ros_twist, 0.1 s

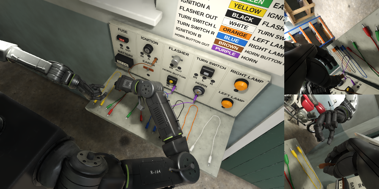R 453 -40 171, 28 43 -86, -25 90 36, 4, tips 13 30 105, 20 47 105, 6 45 105, -9 36 47, -18 35 43. L 404 26 168, 77 -51 -40, 63 72 30, 22, tips 13 -22 105, 20 -56 106, 6 -56 105, -9 -33 55, -18 -32 50. Base. Camera 82 -361 868, 47 27 -84, 49 -87 -1

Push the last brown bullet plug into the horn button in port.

right_twist: {linear: {x: 0.062, y: -0.101, z: -0.041}, angular: {x: -0.66, y: -0.92, z: 0.28}}
right_gripper: {position: 0.000}
right_thumb: {thumb_x: 0.000, thumb_y: 0.000, thumb_z: 0.000}
right_index: {index_x: 0.000, index_y: 0.000, index_z: 0.000}
right_middle: {middle_x: 0.000, middle_y: 0.000, middle_z: 0.000}
right_ring: {ring_x: 0.000, ring_y: 0.000, ring_z: 0.000}
right_little: {little_x: 0.000, little_y: 0.000, little_z: 0.000}
left_twist: {linear: {x: 0.009, y: -0.046, z: -0.009}, angular: {x: 0.00, y: 0.00, z: 0.00}}
left_gripper: {position: 0.022}
left_thumb: {thumb_x: 0.000, thumb_y: 0.000, thumb_z: 0.000}
left_index: {index_x: 0.000, index_y: 0.000, index_z: 0.000}
left_middle: {middle_x: 0.000, middle_y: 0.000, middle_z: 0.000}
left_ring: {ring_x: 0.000, ring_y: 0.000, ring_z: 0.000}
left_little: {little_x: 0.000, little_y: 0.000, little_z: 0.000}
cmd_vel: {linear: {x: 0.000, y: 0.000}, angular: {z: 0.00}}
